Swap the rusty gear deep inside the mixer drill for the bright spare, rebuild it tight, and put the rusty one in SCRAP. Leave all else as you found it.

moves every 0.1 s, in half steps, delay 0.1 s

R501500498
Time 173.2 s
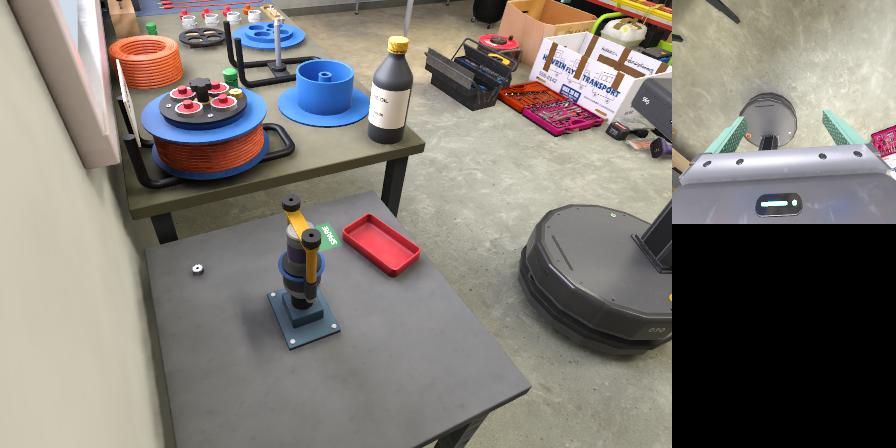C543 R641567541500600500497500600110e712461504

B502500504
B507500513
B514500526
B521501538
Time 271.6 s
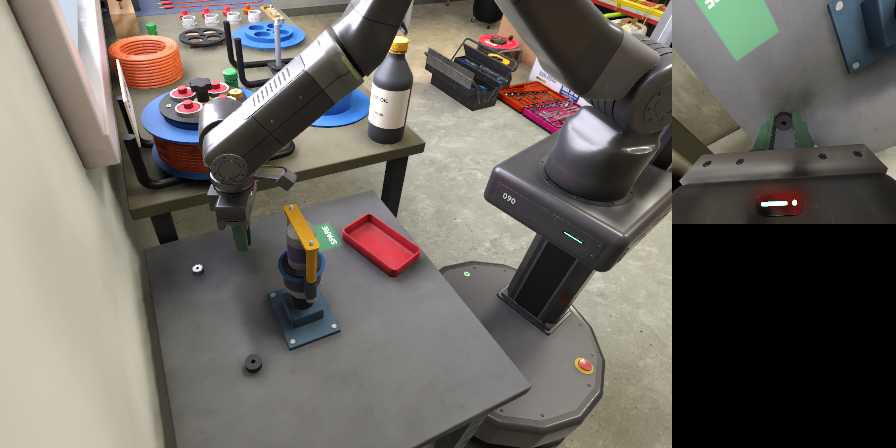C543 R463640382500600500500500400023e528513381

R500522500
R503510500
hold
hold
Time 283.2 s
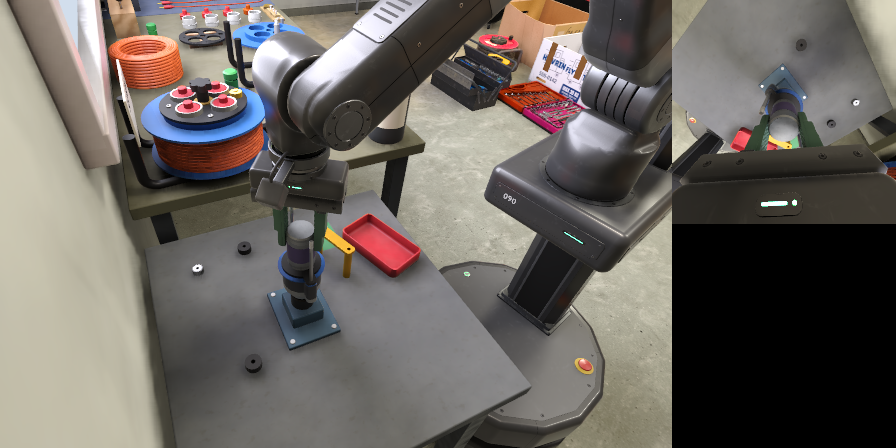C543 R492603349500600500401500515039e558483369

R500440500
R500420500
R502410501
R502410501
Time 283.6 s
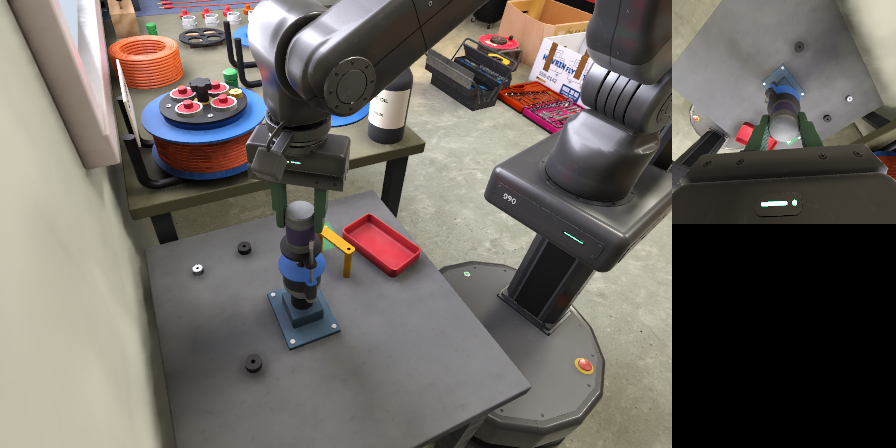C543 R492592349500600500401500516039e563478372

R504418501
R514430501
R536460502
R558492503
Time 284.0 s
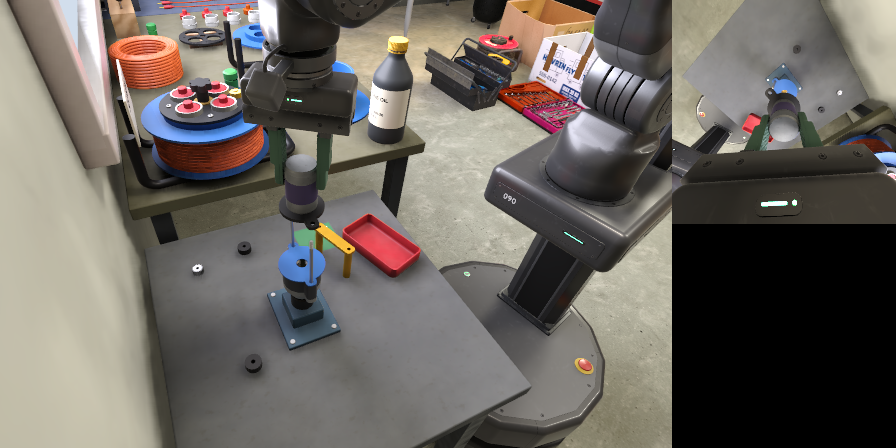C543 R493575349500600500401500516039e571473376

R565528503
R562554504
R553578502
R546590502
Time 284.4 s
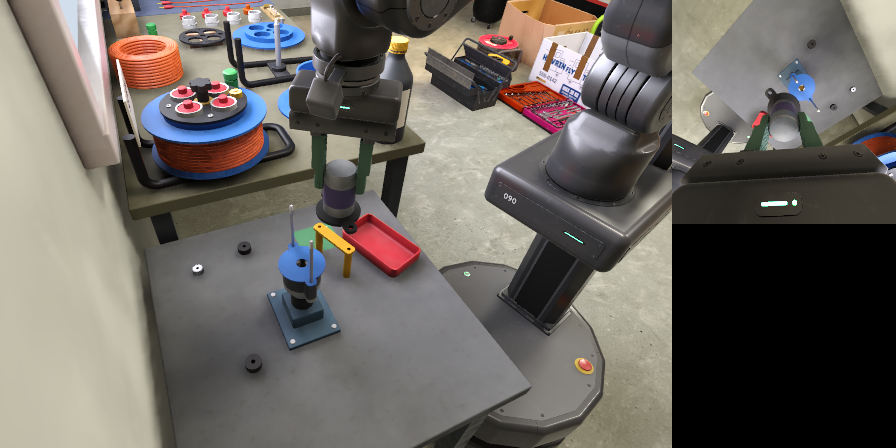C543 R505580350500600500401500516039e577469377

R545596503
R544594505
R542594504
R542594504
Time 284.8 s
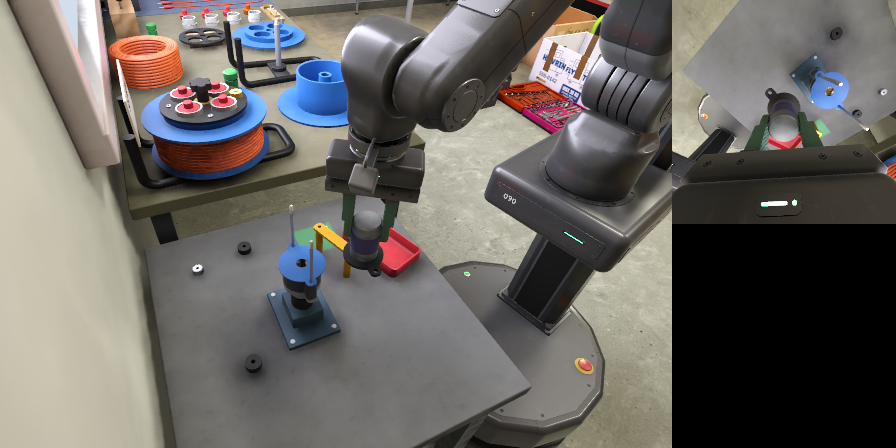C543 R515601350500600500401500515039e573473371

R540592502
R533584502
R522570501
R510556503
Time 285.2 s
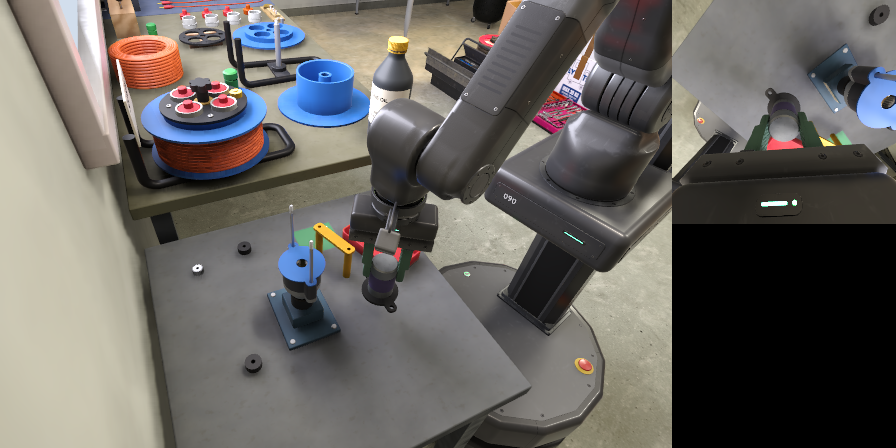C543 R523622350500600500401500516039e565481362

R504538501
R502522501
R502506501
R502500501
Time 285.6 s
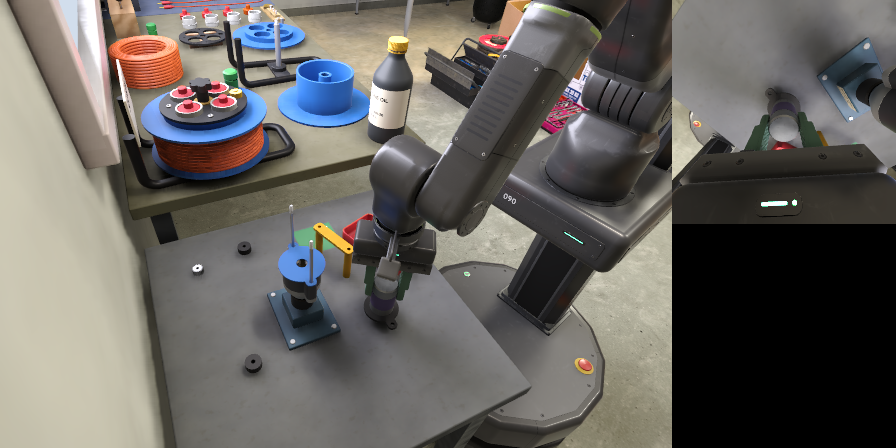C543 R524632350500600500401500516039e560488357

hold
hold
R502500501500500500517
hold
hold
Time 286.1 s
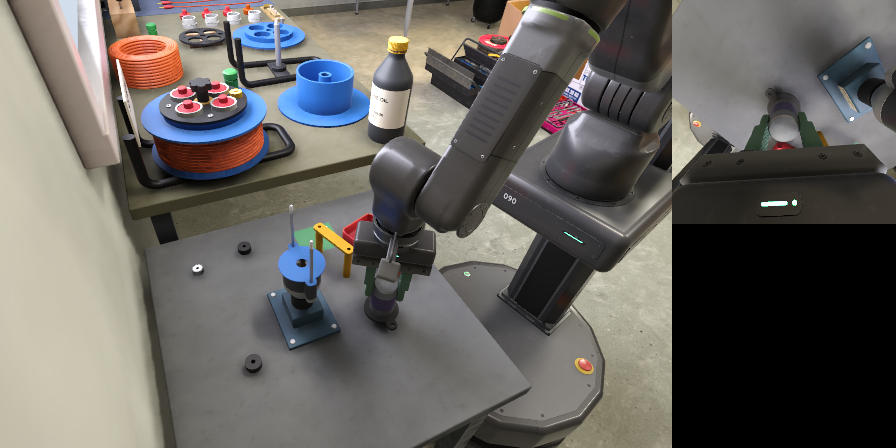C543 R524632350500600500401500515040e560488357

hold
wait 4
R499498502
hold
hold
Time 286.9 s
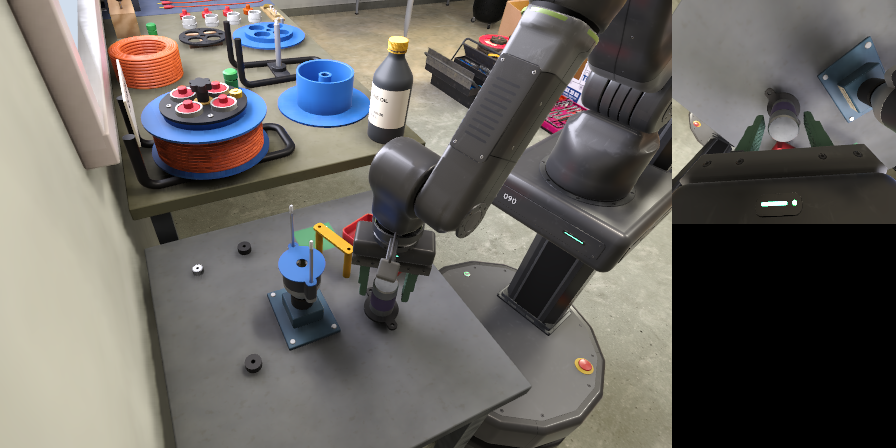C543 R524632351500600500401500516056e559488357

hold
R497488500500500500524
R492474501
R483450500
R471430499
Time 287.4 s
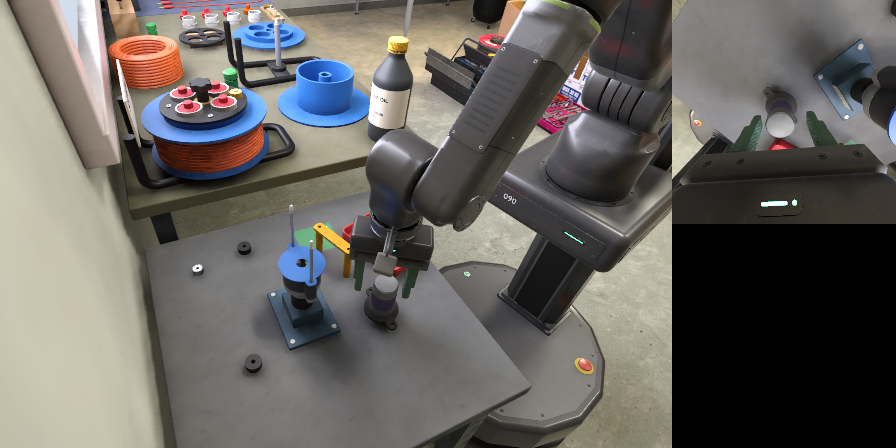C543 R523629351500600500401500515074e560487359

R461420499
R454422498
R437440498
R421462496
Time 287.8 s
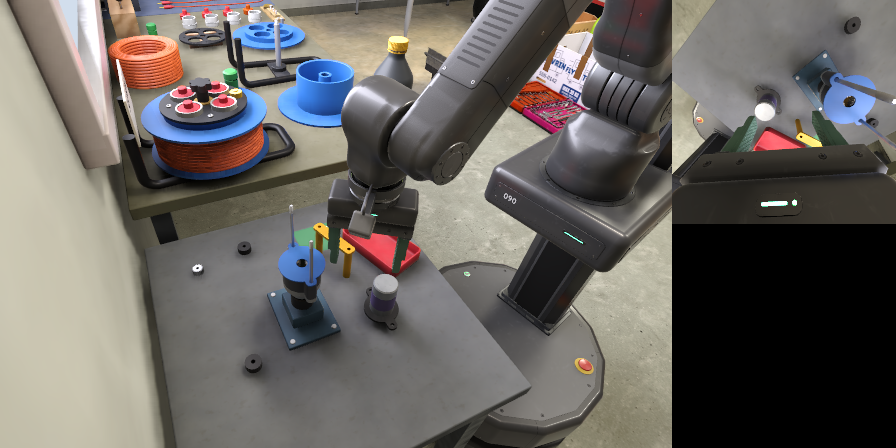C543 R513612350500600500401500515080e566479366

R414482496
R418492497
R440510498
R464524498
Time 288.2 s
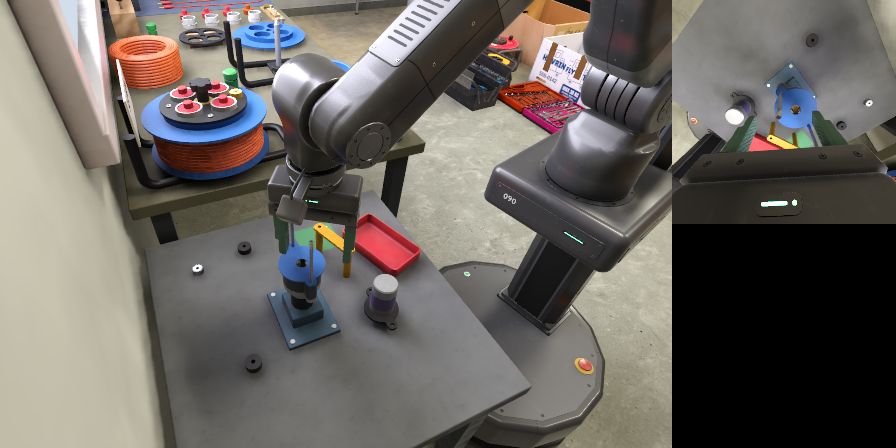C543 R495609349500600500401500516080e559483368

R484526501
R496520502
R502512501
R503504500
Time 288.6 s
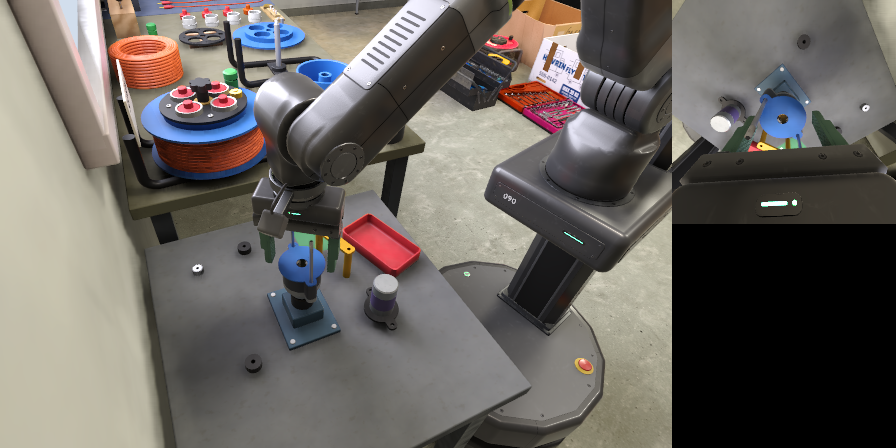C543 R492614349500600500401500515080e554488366

hold
hold
R502498501500500500482
hold
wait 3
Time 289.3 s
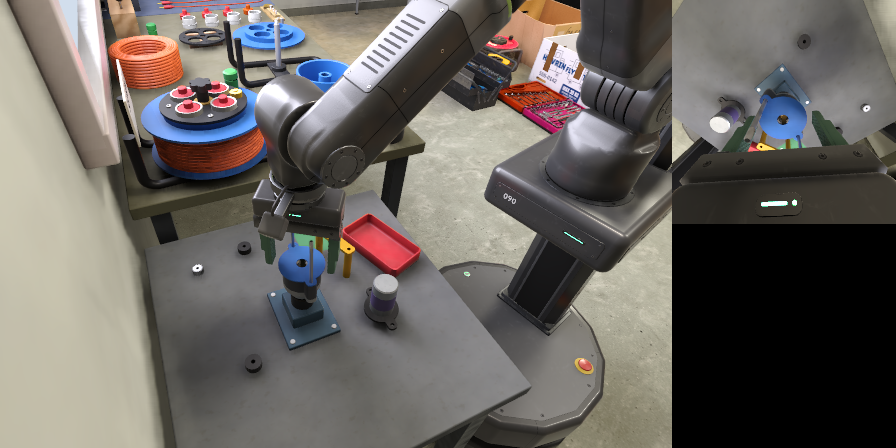C543 R492614349500600500401500515080e553488366

hold
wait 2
R503484500
R503466500
R502440501
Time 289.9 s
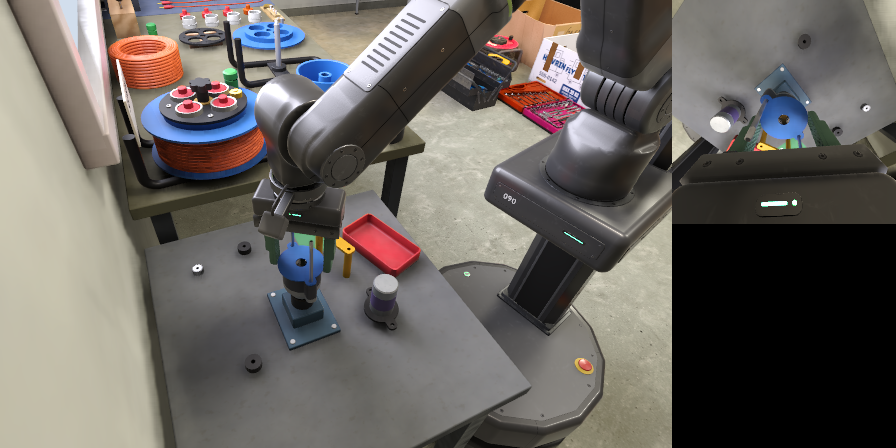C543 R492613349500600500401500516067e554488366

R502420501
R502410501
R503412500
R514428498
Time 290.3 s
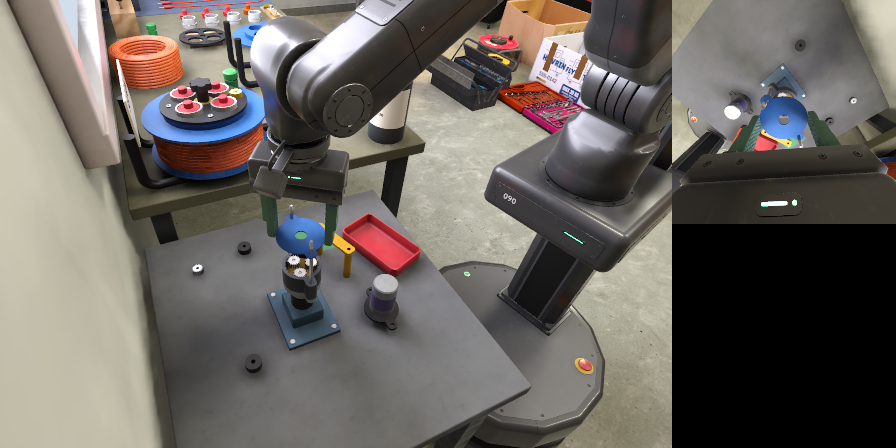C543 R492597349500600500401500516067e561480370

R529448491
R555476479
R577502467
R575526459
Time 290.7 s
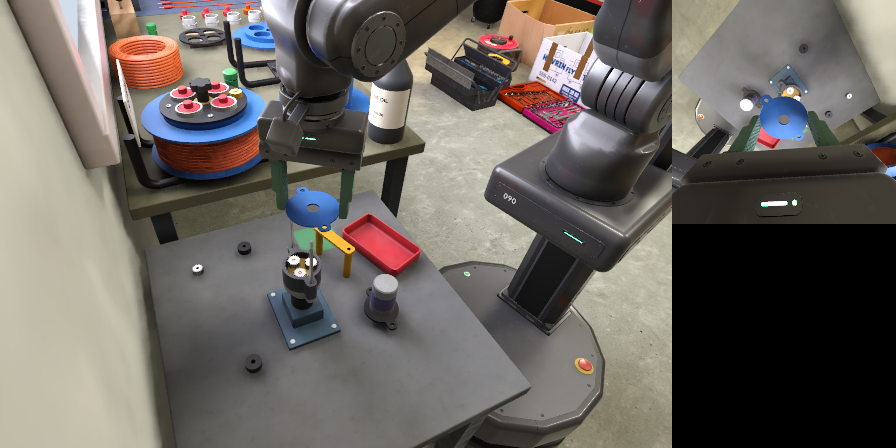C543 R498586347500600500401500516067e570474373

R561544458
R543570462
R529592467
R524602468
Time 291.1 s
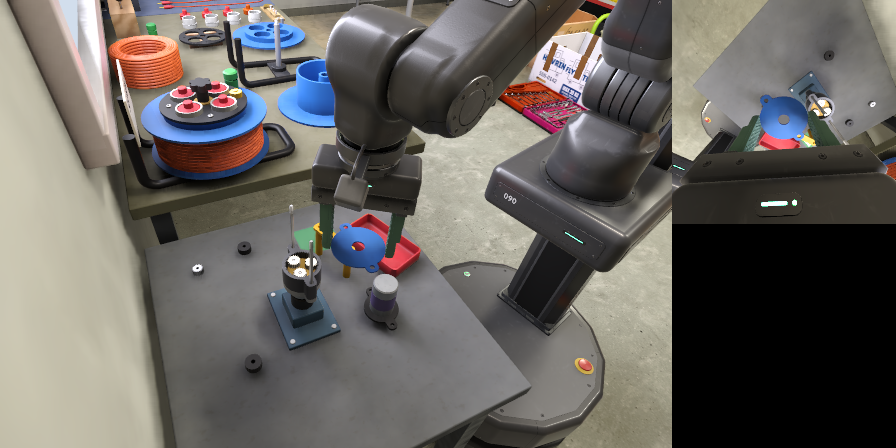C543 R511596338500600501401500515067e573475367

R521600465
R519600464
R517600463
R515598463
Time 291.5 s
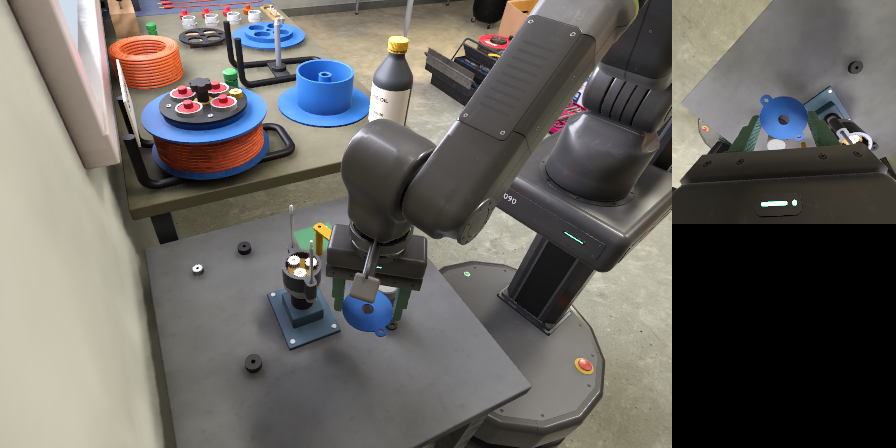C543 R516619330500600501401500516067e565486354

R511592466
R507576478
R504560491
R501540498
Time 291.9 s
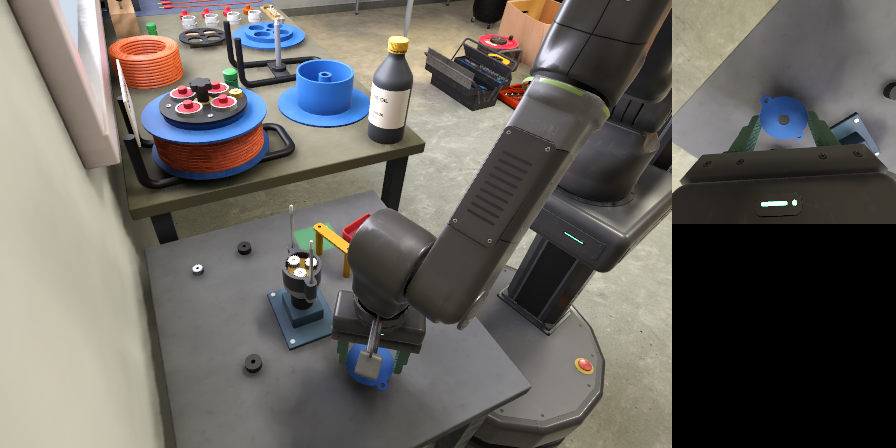C543 R518639323500600501401500515067e559500342

R500526500
hold
R502502501
hold
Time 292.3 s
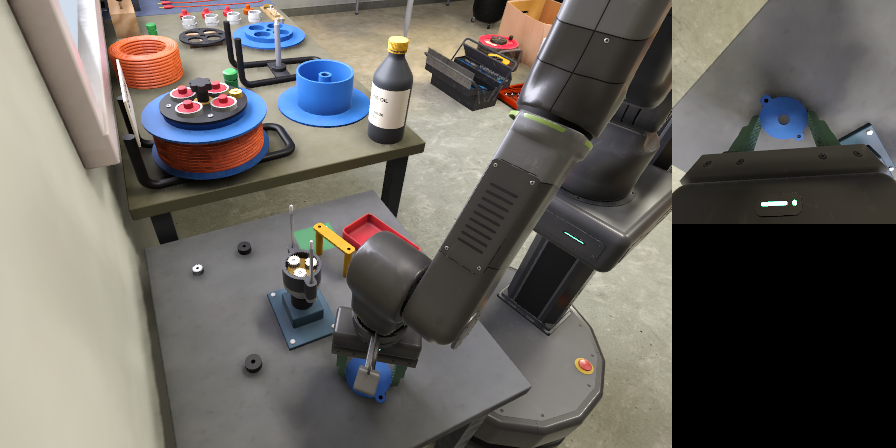C543 R518645323500600500401500515067e557504340

hold
R502502501500500500512
hold
hold
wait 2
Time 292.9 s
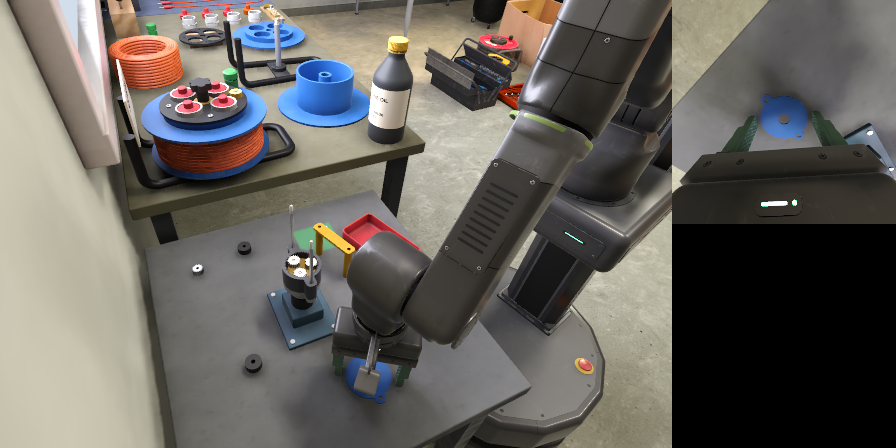C543 R518645323500600500401500515079e557504340

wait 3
R500488503
R498470503
R484444505
R467424511
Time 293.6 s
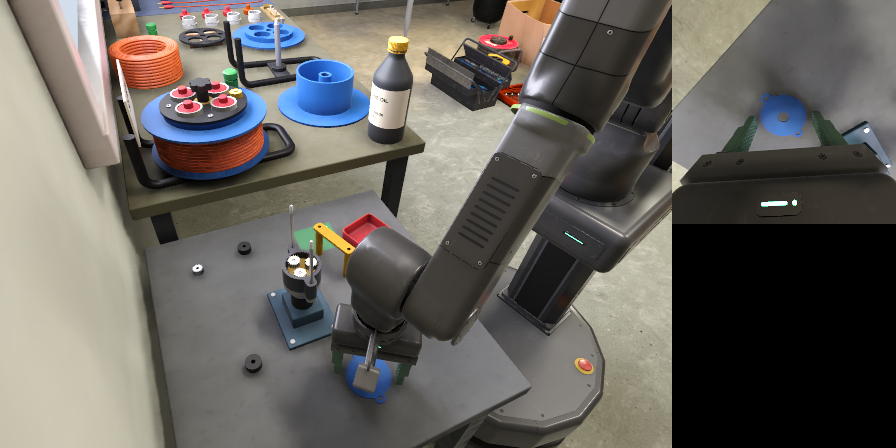C543 R518642323500600500401500516079e558502341

R454412518500502500500
R447410525
R446410530
R448414536500502500500
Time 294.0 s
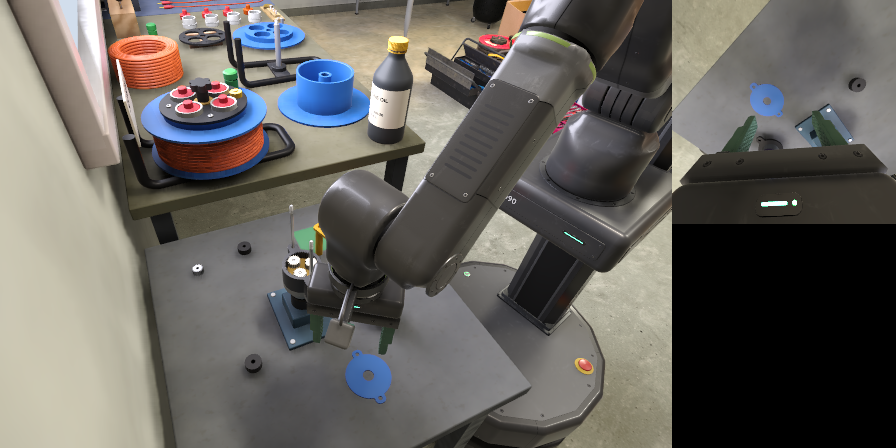C543 R508625326500600500401500516079e560493351

R448434554
R447458568500502500500
R457480575500502500500
R468492573
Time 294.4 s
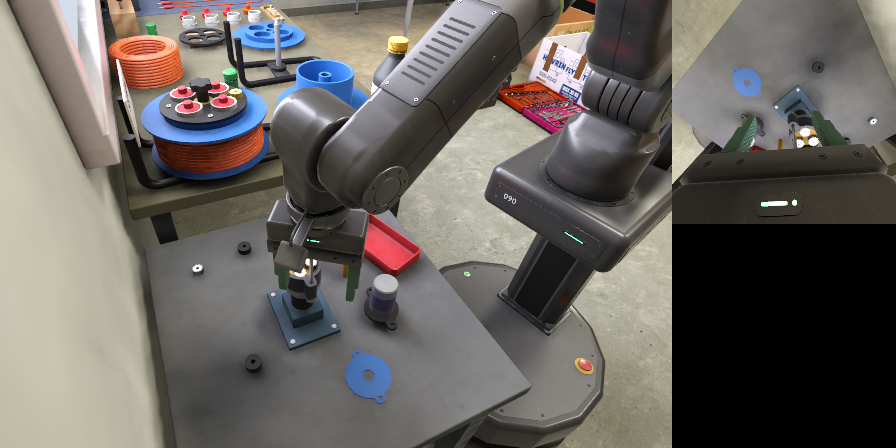C543 R497610337500600500402501518079e558487361

R484516553502502501500
R494538528
R500540510
R500528503
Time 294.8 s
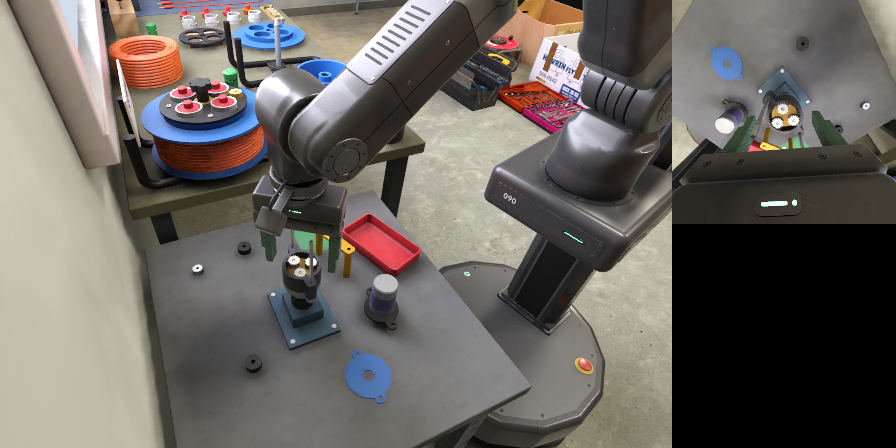C543 R492613349500600500402500519079e554488366

R503512500
hold
hold
hold
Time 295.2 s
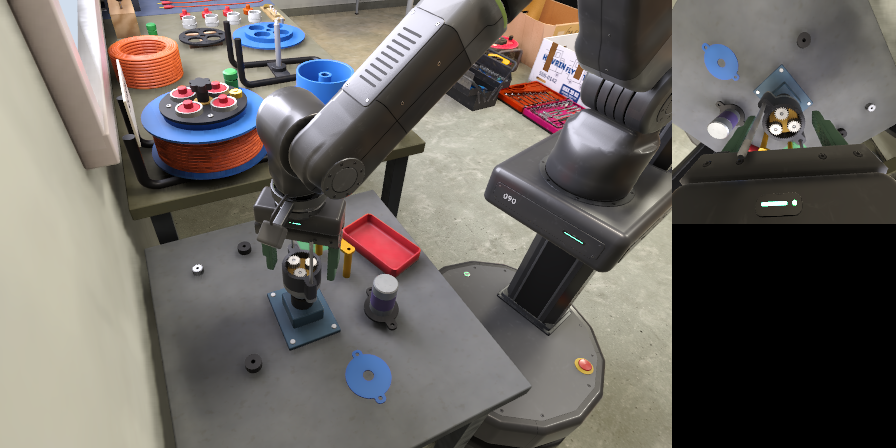C543 R492617349500600500402500519079e552490365

R502498501499500502460
R502498501499500502460
R502498501500500500460
hold
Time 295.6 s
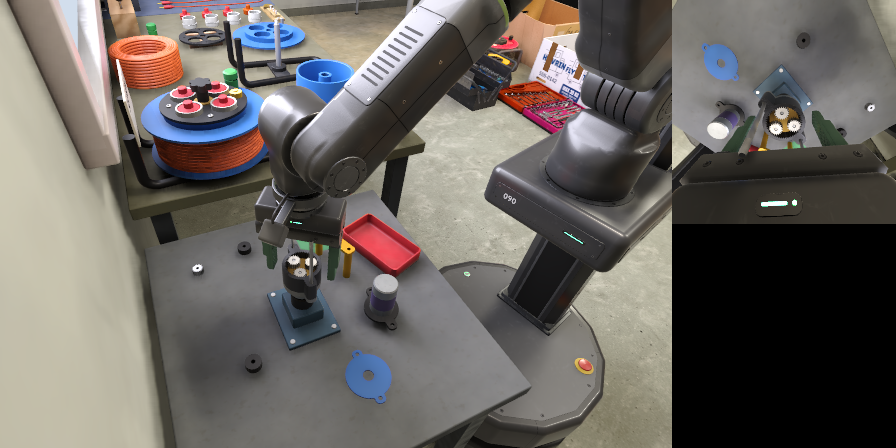C543 R492617349500600500402500519079e552490365

R502500501500500500460
R502500501500500500460
R502500501500500500490
R503500500500500500490
R503500500500500500490
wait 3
R500500500
hold
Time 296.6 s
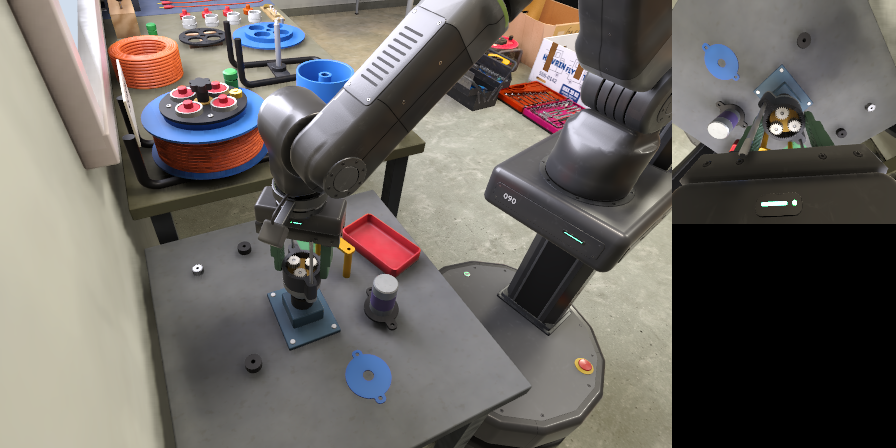C543 R492617349500600500402500519057e552490365

hold
hold
R502486501
R502470501
R502442501
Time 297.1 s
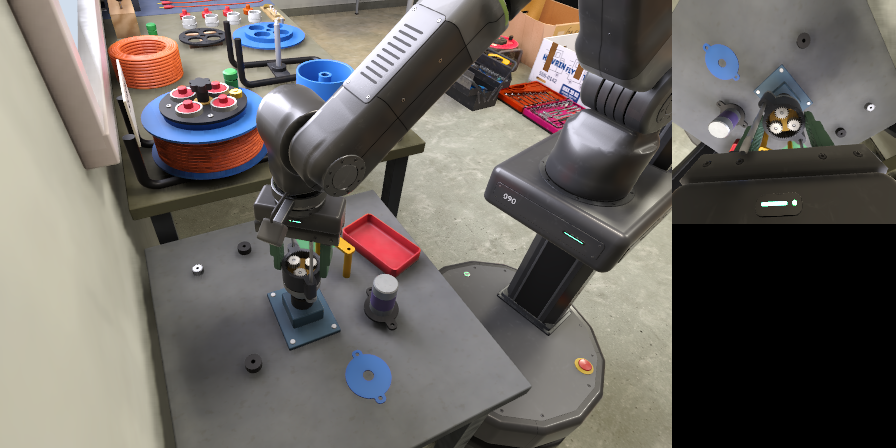C543 R492616349500600500402500519057e552489365

R503420500
R503410500
R502410501
R500412500
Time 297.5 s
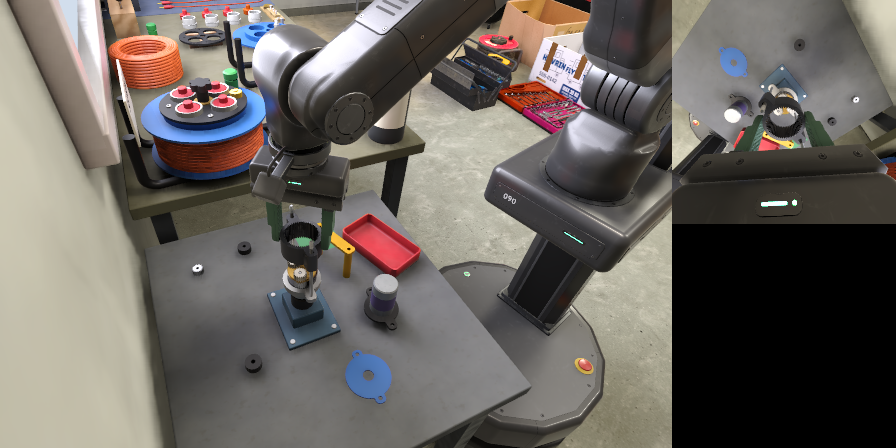C543 R492599349500600500402500519057e559482369

R497418500500502500500
R484440498500506500500
R467468498500512500500
R451508496500518500500
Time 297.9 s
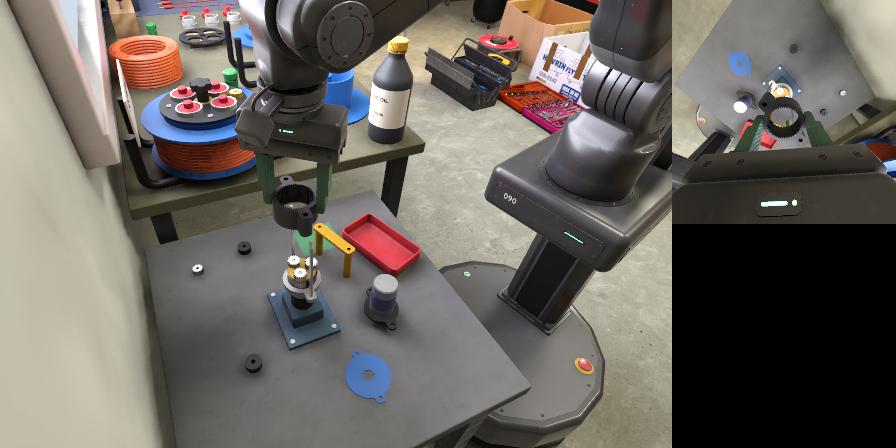C543 R489585349500600500402500522057e565477373

R442538494500520500500
R448568496500518500500
R457586498499516502500
R464596498499514502500
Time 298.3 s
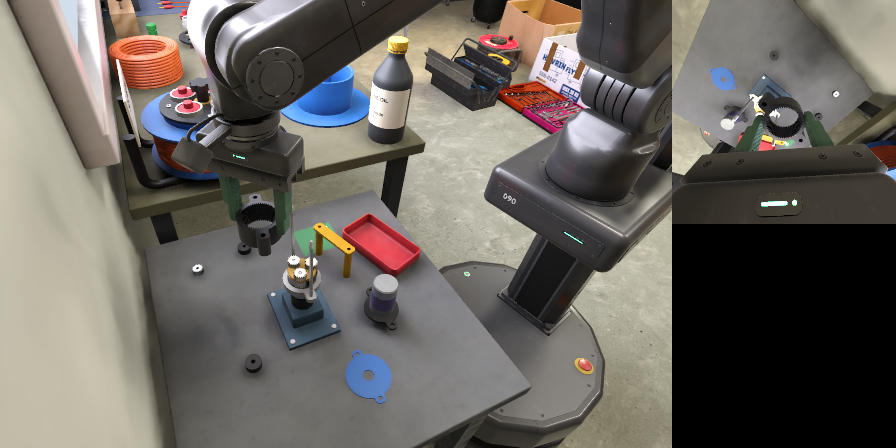C543 R477596348501600500406501535057e554486370

R465596497499512502500
R465596497500512503500
R464596498502514501500
R465594497500514500500
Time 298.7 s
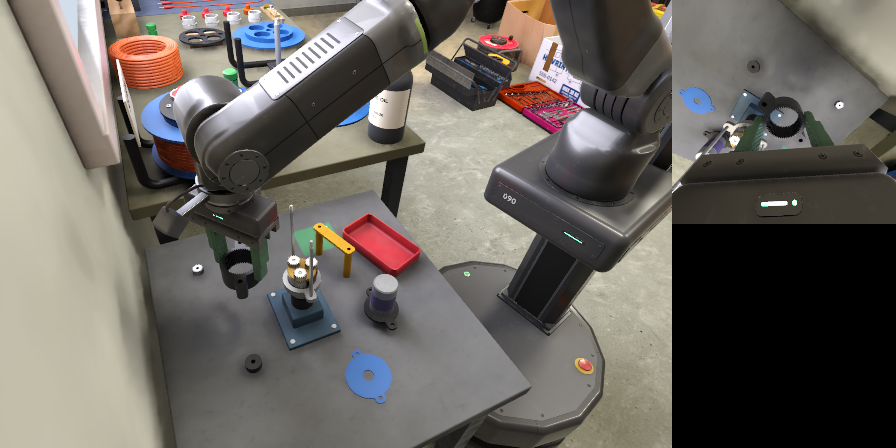C543 R469617347500600500410500544057e542500365

R468590496499512502500
R478574499
R490556500499504502500
R498536499500502500500
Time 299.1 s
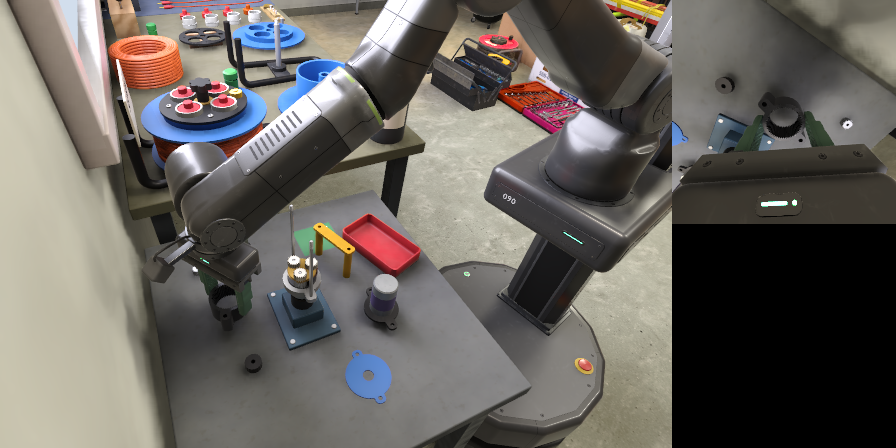C543 R463636347500600500414500551057e533516362

R501522498
R503508500
hold
hold
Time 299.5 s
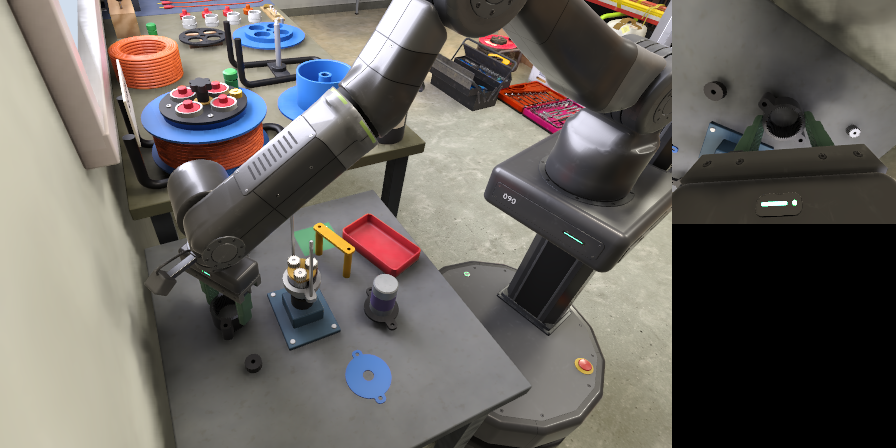C543 R463641346500600500414500551057e531521361

hold
R500500500500500500523
hold
hold
hold
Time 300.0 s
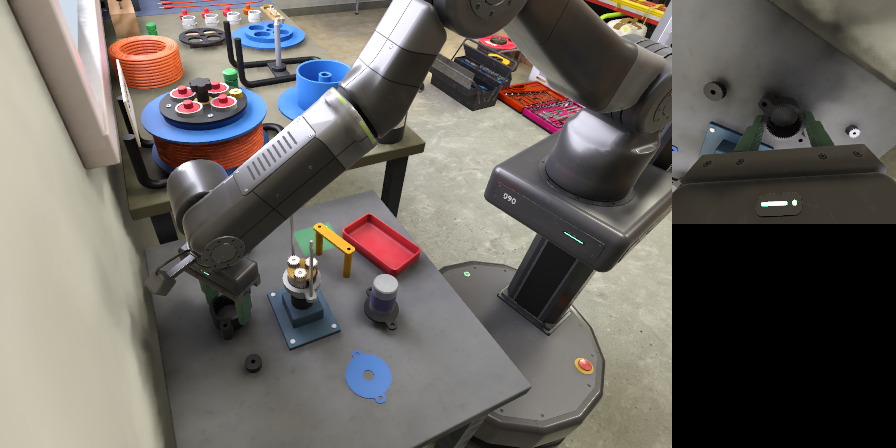C543 R462641346500600500414500551057e531521361

hold
R503498500
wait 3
R506484502499498502500
R512466501499496502500
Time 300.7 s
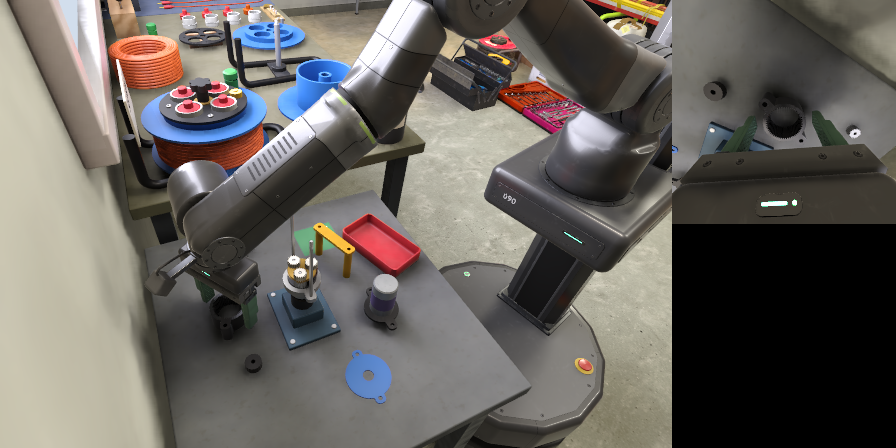C543 R463641346500600500414500551080e531521361

R522438501500494500500
R530418503500490500500
R536402505500488500500
R539398504500488500500
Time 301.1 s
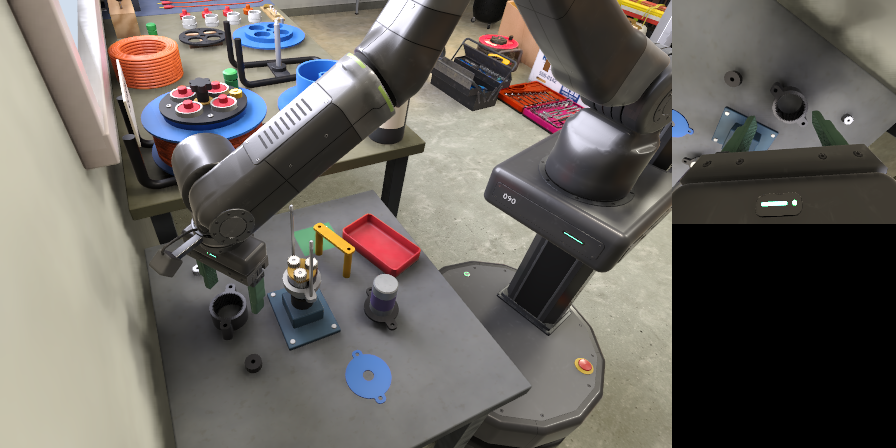C543 R466629347499600500412500547080e536510363

R540396502501486498500
R545398503501486498500
R546398504500486500500
R551404505500484500500
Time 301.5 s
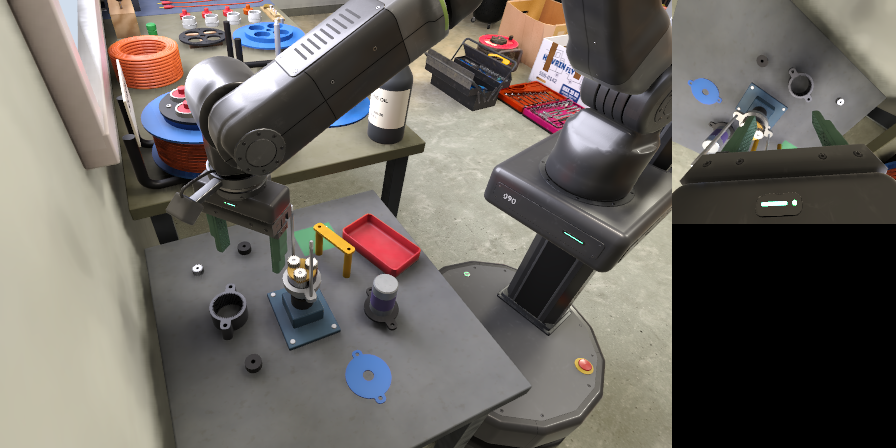C543 R475607348500600500407500538080e548493367

R556426504501480498500
R559452504501480498500
R551478505500484500500
R538494506500488500500
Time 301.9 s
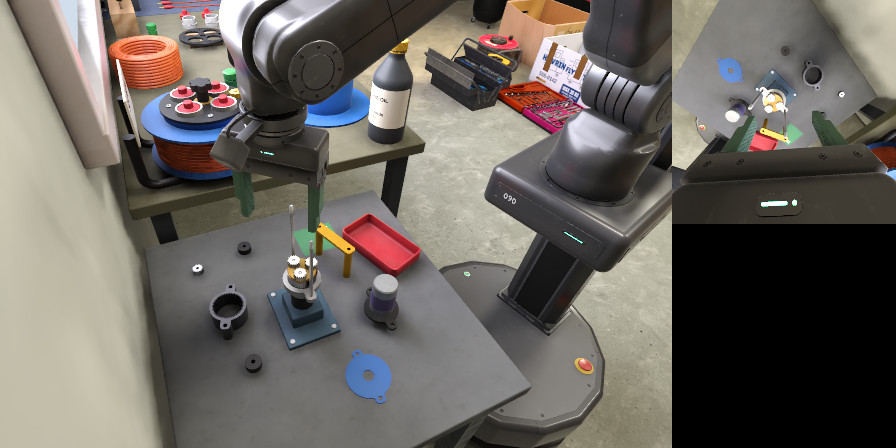C543 R487591348500600500403500525080e561480371

R520500503
R507500500500498500500
hold
hold
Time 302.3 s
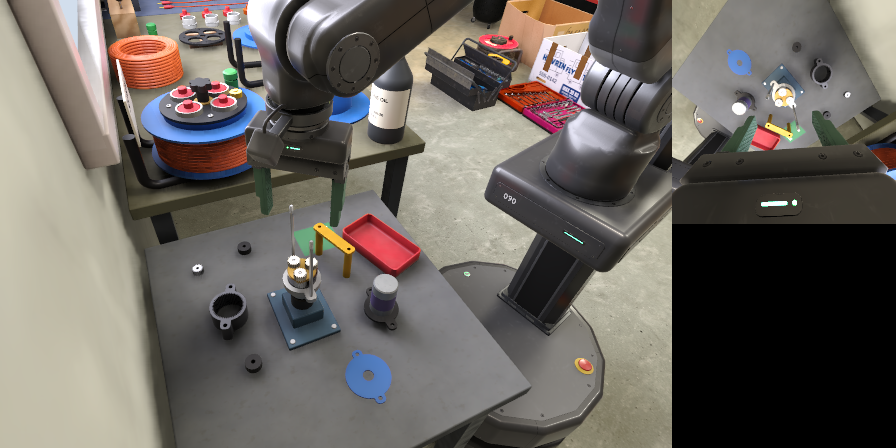C543 R492590349499600500402500519080e564478372

R502512501500500500475
R501526498
R501546498
R502560501
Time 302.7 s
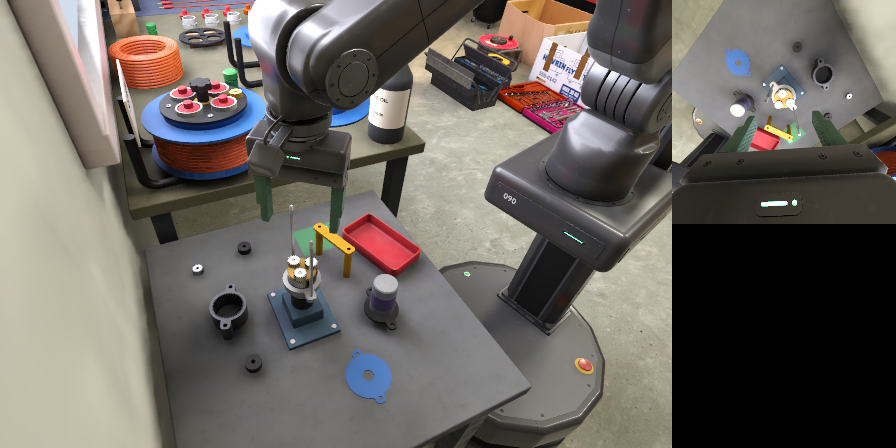C543 R492594349499600500402500519074e563479371

R502566501
R502564501
R502562501500500500500
R502558501
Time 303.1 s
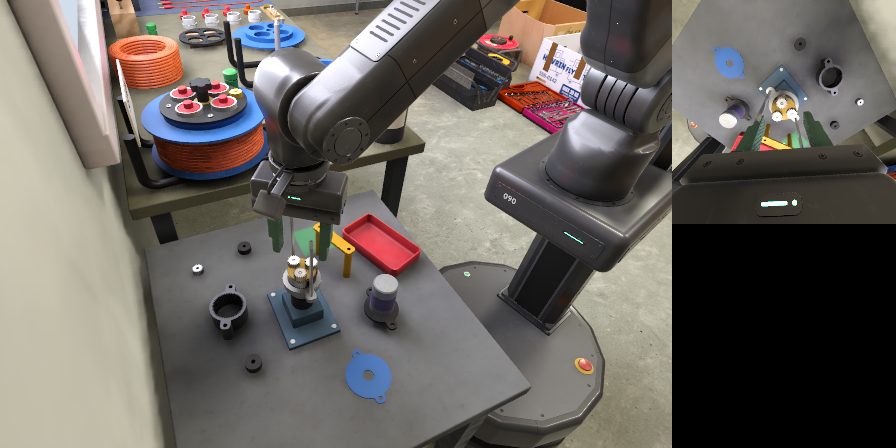C543 R492609349500600500402500519055e557485368

R503544500
R503526500
R502510501
hold
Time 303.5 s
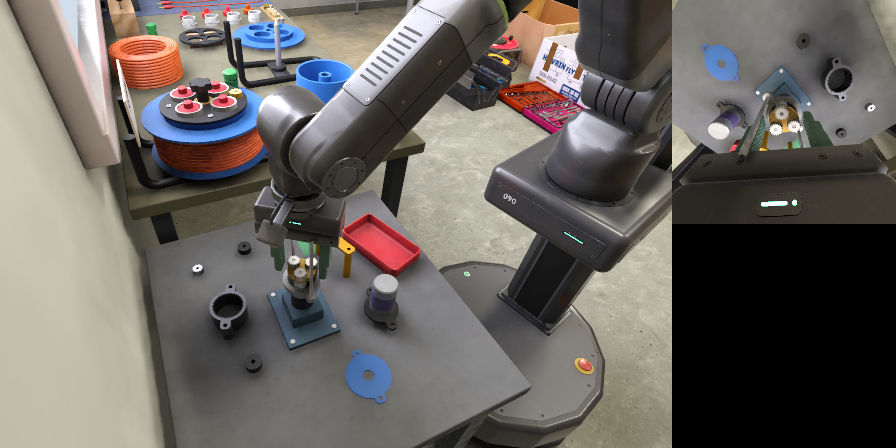C543 R492617349500600500402500519055e552490365

hold
hold
R503498500500500500480
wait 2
R502498501
hold
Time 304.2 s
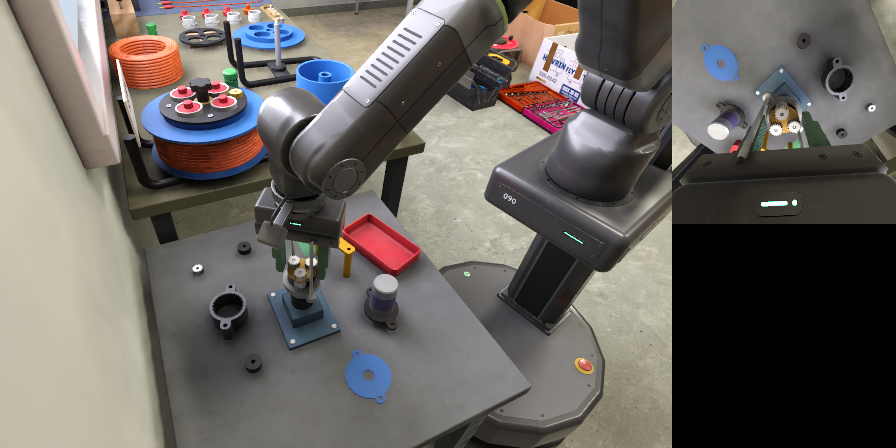C543 R492618349500600500402500519042e552490365

hold
hold
R502498501500500500504
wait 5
R503486500
R503468500
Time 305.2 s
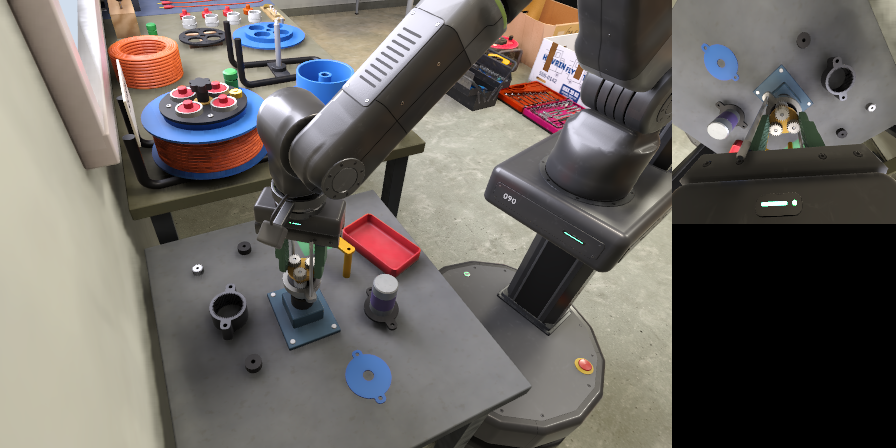C543 R492617349500600500402500519042e552490365

R500444500
R500426500
R498410496500502500500
R496402492500506500500
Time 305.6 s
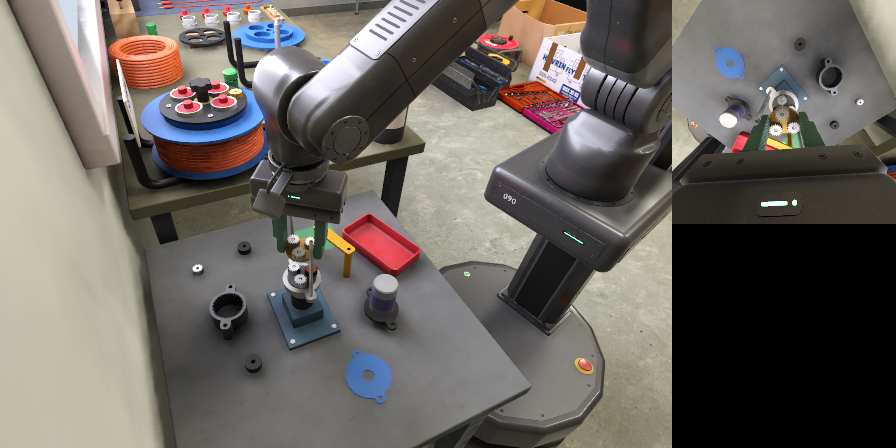C543 R492605349500600500402500519042e557485368

R494406488500508500500
R493422482500510500500
R487458468500520500500
R480496453500528500500
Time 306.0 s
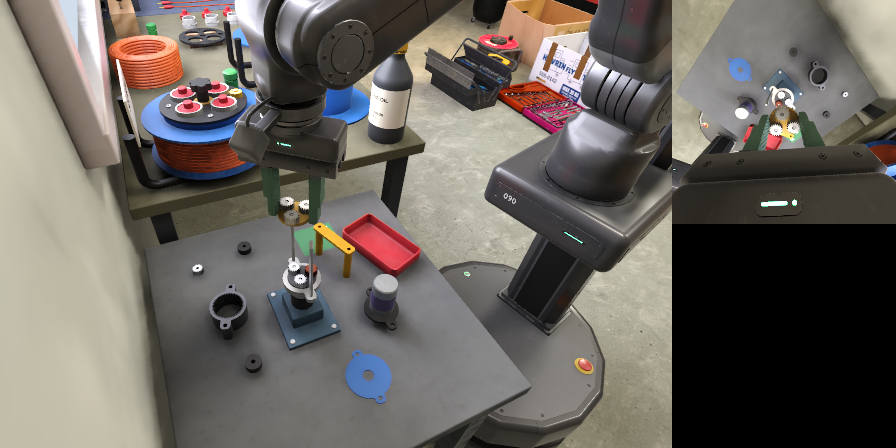C543 R490586345500600500404500527042e564478371

R482540450500530500500
R490570453500528500500
R496586458499526502500
R501590458499526502500
